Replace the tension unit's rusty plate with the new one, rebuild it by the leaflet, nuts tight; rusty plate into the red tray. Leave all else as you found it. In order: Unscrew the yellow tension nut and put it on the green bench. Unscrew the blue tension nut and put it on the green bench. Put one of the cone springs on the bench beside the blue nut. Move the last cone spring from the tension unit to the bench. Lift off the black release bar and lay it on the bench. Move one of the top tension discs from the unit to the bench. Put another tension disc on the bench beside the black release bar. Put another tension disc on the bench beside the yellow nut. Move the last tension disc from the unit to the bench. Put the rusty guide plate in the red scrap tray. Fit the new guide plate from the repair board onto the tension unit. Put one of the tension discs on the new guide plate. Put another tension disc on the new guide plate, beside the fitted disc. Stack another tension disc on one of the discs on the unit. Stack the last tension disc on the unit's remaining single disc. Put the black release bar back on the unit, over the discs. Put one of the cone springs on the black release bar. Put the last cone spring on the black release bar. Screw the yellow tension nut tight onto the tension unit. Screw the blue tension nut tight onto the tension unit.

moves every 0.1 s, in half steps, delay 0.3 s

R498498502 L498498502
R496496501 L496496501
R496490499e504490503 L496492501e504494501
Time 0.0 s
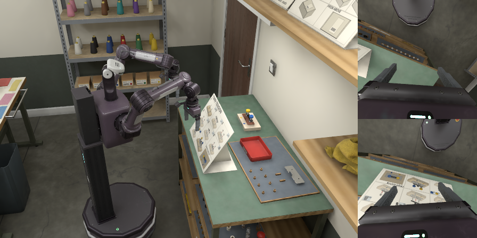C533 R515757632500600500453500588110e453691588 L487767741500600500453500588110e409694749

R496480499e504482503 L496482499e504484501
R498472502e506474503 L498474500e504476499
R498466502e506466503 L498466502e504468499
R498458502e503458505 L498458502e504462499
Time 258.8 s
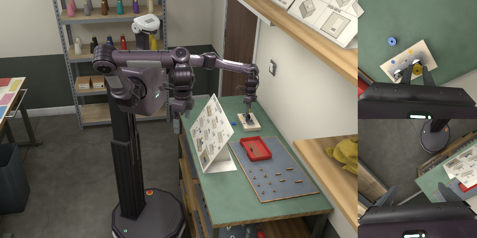C533 R501686528500600500536500593110e427620546 L612788718500600500566500575027e541700726

L496498498500614500500
L496498498500616500500
L496498498500616500500
L495498497500616500500
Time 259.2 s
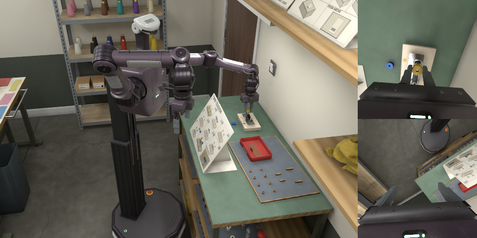C533 R501686528500600500536500593110e427620546 L612788718500600500600500508027e542697726

L495498497500616500500
L493498498500616500500
L493498498500616500500
L493498498500616500500e508482491
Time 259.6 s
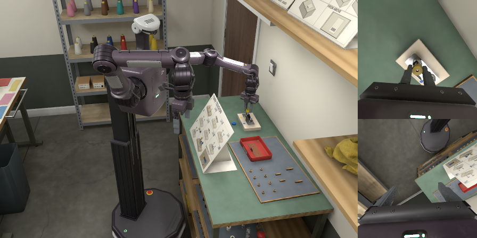C533 R501686528500600500536500593110e427620546 L612788718500600500569500428027e542695726

L493498498500616500500
L494498499500616500500
L494498499500614500500
L494498499500614500500
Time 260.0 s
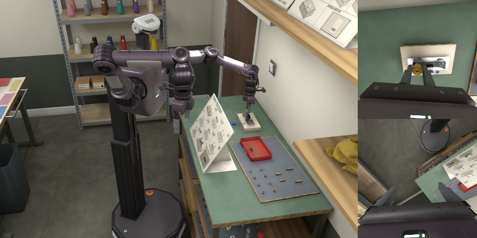C533 R501686528500600500536500593110e426620546 L612788718500600500477500403027e543690726

L494498499500616500500
L494498499502608499510
L494498499502566499507
L494498499500522500500
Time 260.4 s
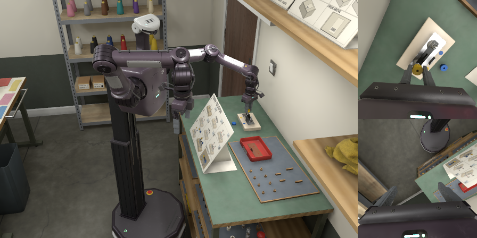C533 R501686528500600500536500593110e426620546 L612788718500600500416500446027e543688725

L496498498500504500500
hold
hold
hold
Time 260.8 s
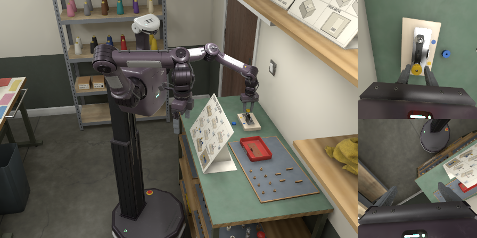C533 R501686528500600500536500593110e426620546 L611788718500600500401500485037e543686725

hold
L497496500
hold
hold
hold
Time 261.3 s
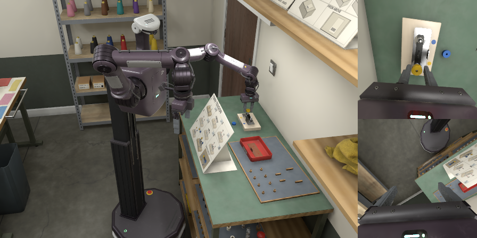C533 R501686528500600500536500593110e426620546 L612788718500600500401500485034e544686725

L497498500500450500500
L497498500500402500500
L497498500500386500500
L497498500500384500500
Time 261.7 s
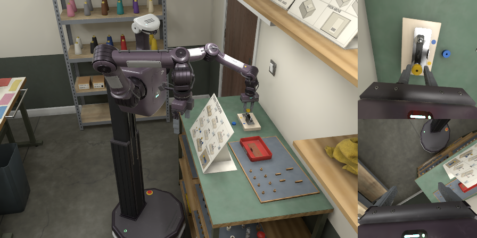C533 R501686528500600500536500593110e426620546 L612788718500600500405500470034e544686725

L496498498500384500500
L494498499500384500500
L497498500500386500500
L497498500502386499500
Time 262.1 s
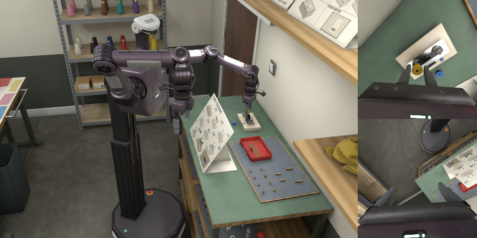C533 R501686528500600500536500593110e426620546 L612788718500600500463500407034e543690726

L496498498500384500500
L497498500500384500500
L497498500501384502500e504508486
L496498498500386500500
